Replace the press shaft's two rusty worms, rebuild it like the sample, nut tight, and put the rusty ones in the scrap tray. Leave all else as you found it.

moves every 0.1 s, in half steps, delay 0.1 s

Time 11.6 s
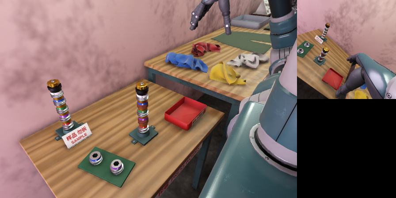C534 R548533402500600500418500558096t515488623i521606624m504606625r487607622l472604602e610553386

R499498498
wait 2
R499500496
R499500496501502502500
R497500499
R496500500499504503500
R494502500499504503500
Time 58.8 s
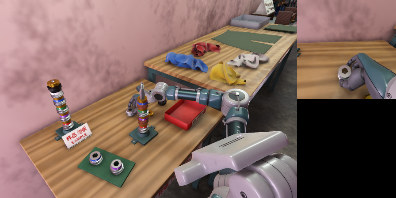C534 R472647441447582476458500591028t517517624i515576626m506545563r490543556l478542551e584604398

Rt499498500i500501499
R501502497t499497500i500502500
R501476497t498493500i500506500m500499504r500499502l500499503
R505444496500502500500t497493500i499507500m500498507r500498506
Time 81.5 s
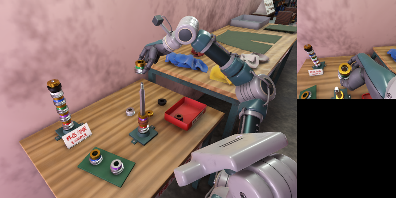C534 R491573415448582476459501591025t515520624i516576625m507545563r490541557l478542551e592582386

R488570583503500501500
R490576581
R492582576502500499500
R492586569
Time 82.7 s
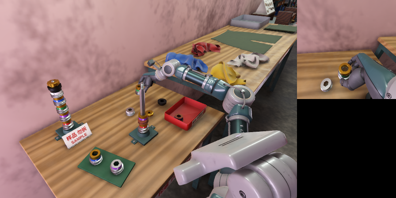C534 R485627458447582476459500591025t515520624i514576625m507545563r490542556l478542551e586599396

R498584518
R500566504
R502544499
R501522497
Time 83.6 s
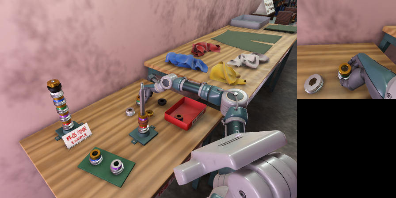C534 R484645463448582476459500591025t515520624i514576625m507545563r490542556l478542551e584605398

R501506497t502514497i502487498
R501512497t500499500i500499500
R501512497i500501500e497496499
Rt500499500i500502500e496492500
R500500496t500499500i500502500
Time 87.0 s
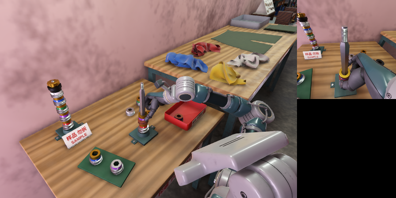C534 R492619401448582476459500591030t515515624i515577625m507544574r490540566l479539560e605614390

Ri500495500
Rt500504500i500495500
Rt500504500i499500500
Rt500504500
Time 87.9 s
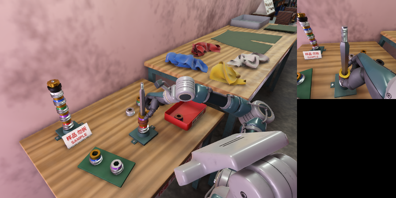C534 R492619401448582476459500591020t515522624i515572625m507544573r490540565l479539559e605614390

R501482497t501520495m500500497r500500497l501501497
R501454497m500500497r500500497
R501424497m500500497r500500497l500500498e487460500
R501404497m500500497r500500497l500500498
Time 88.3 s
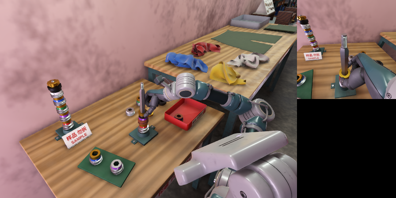C534 R492614401448582476459500591019t515523624i514571625m507544569r490540562l479540555e604611390

R501396497
R501388497m500500497r500501497l500501498
R501390497
R502390499m500500497r500501498l500501498
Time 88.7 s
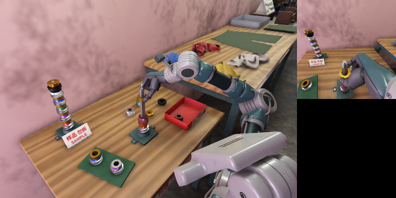C534 R492594401448582476458500591019t515523624i514571625m507544566r490540559l479540553e601598389

R501390497e477438485
R501392497m500501498r500501498
R490408478500496500500
R472432448501488502500r499501499l500501499
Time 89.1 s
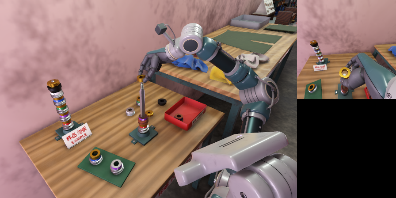C534 R492573401448582476458500591020t515523624i514571625m507545563r490541557l478541552e596584385

R455462421501480502500
R445488405500476500500r499502499
R445516405500472500500
R449544410500466500500
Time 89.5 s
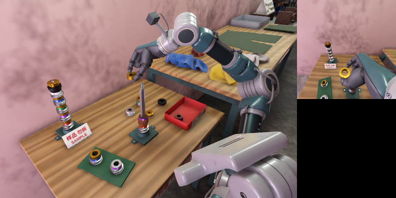C534 R483566385452582469446500584020t515523624i514571625m507545563r490543556l478542551e590574382

R459574430500466500500e490530525
R471598451501468502500
R482612468499470503500
R488616479498470501500
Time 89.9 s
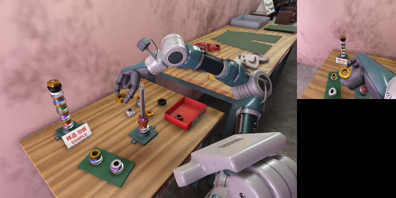C534 R476582372460582459428500570020t515523624i514571625m507545563r490543556l478542551e587578385

R491618482500472500500
R491618482500472500500
R492618484500472500500
R490616485500472500500e498552522
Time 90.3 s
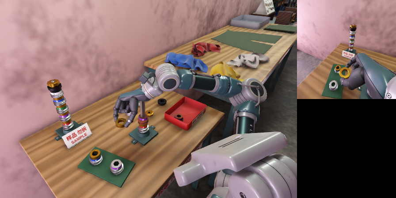C534 R474605368468582452416500555020t515523624i514571625m507545563r490543556l478542551e589589391

R490610485502474499500e494544519
R492600484502478499500e491538516
R495576487500482500500
R496550491500488500500
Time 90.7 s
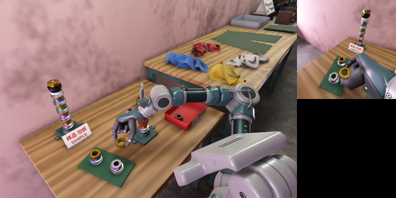C534 R473627366477582448408500540020t515523624i514571625m507545563r490543556l478542551e588597394

R499524496500494500500
R499512496
hold
hold
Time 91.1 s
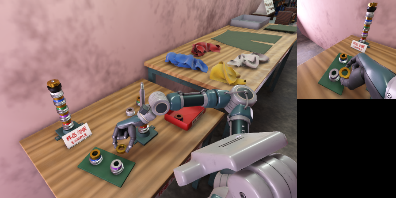C534 R472632365479582446407500536020t515523624i514571625m507545563r490543556l478542551e587599395

R501498497
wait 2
R494502479500498500500
R486508458
R481514443
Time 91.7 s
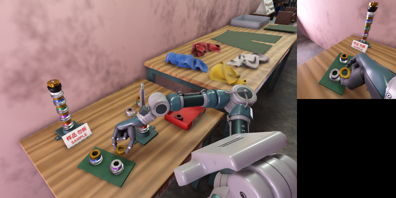C534 R472632363480582446406500535020t515523624i514571625m507545563r490543556l478542551e586599395

R483518444
R490522461
R495522481
R500516494
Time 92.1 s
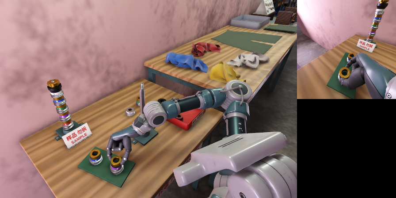C534 R468636354480582446406500535020t515523624i514571625m507545563r490543556l478542551e581594395

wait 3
Rt500515497i502485497
R500504500t500505499i501495499
Rt500499500i500501500
Rt500499500i500501500
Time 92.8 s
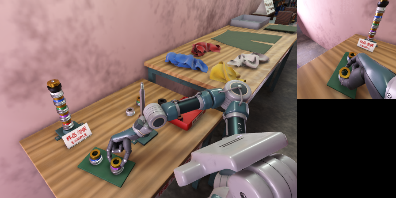C534 R468638354480582446406500535021t516522624i514572625m507545563r490543556l478542551e580594396

R501502497t500498500i500502500
R501494497t500498500i500502500
R501468497t500494500i500506500m500499502r500499501l500499501
R499438498t499490500i500510500m500499505r500499502
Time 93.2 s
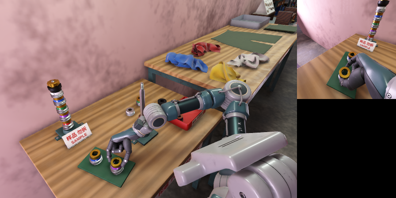C534 R468637354480582446406500535025t516520624i514574625m507545563r490543556l478542551e580594396

R504410500501502502500i500508500m500498507r500498506l501498505
R518404508500506500500t500494500m500499507r500499504l501499503e524492491
R550428526500516500500m499500506r500498507l501499506e557526492
R581466545500524500500m499501504r500499505
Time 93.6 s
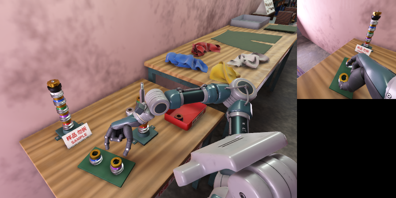C534 R471621355478582447407500538037t515511624i514583625m507543570r490541560l478540555e583591394

R598494555500530500500i501500500r500499505l501499504
R600502557500532500500m500500502l500500502
R599508555499532498500l500500501
R600508557499532498500
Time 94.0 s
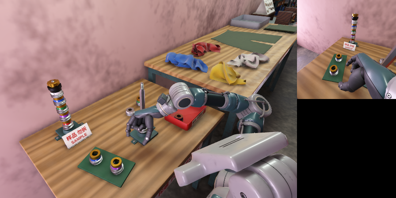C534 R490619367467582453417499556038t515510624i515583625m506544574r490540566l479539559e600607391

R599508559499532498500
R593508566499532498500e534616470
R574510579501534497500e524586472
R550512593501538497500e516556479
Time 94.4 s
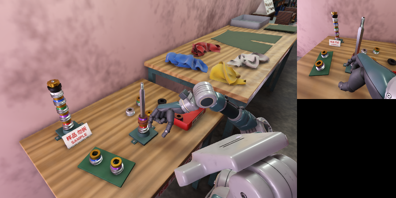C534 R508620380457581460432500573038t515510624i515583625m506543575r490540566l478539559e609632387

R515514603501538497500e507520491
R487516603501534497500e503488501
R455516579502528499500
R432516547504522499500
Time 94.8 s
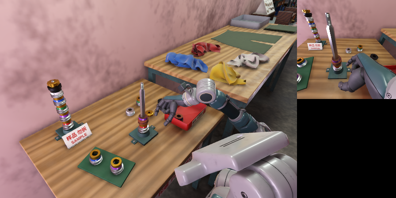C534 R510623400450582472452501588038t515510624i515583625m506543575r490540566l478539559e611637384

R423514510504514499500
R426510485
R446508475
R465504481
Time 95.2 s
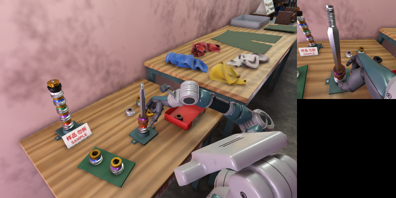C534 R496626402448582476459500591038t515510624i515583625m506543575r490540566l478539559e607624389

R483500489
R491500493
hold
hold
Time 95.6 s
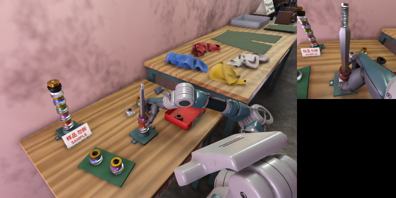C534 R493626401448582477459500591038t515510624i515583625m506543575r490540566l478539559e605618390

hold
R497498499
R496498500
hold
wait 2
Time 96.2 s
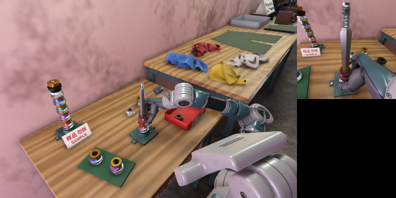C534 R492626401448582476459500591038t515510624i515583625m506543575r490540566l478539559e605618390

Rt500505500i500495500
hold
Ri500495500
Rt500504500i500495500
Rt500504500i500495500
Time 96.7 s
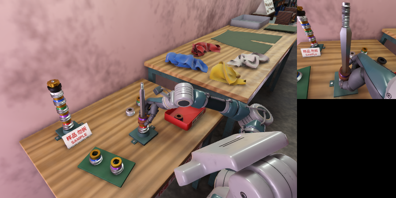C534 R492626401448582476459500591031t515514624i515578625m506543575r490540566l478539559e605618390

Ri500495500
Rt500504500i499500500
Ri500496499
Rt500513498i501486498m500500497r500501498l501500498
Rt501522495i503476494r500500497
R499484498t502525494i503474493m500500497l501500497
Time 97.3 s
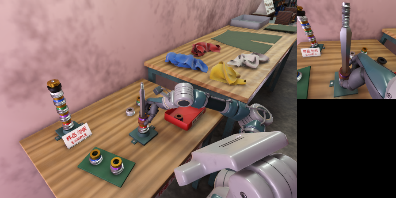C534 R492626401448582477459500591025t515519624i515574625m506543573r490540565l479539558e605618390

R499456498t502526493i503473492m500500497r500500497
R499424498m500500497r500500497l501500498
R501404497m500500497l501500498
R501394497m500500497r500500497l500500498
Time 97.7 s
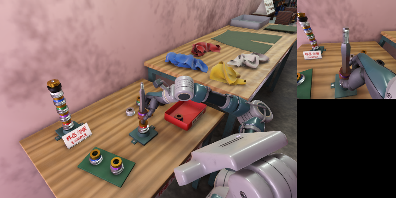C534 R492617401448582476459500591024t515519624i514574625m506543569r490540562l479539556e603613391

R501390497
R502390499m500500497r500501497l500500498e478442498
R502392499
R502394499m500500497r500501498l500501498
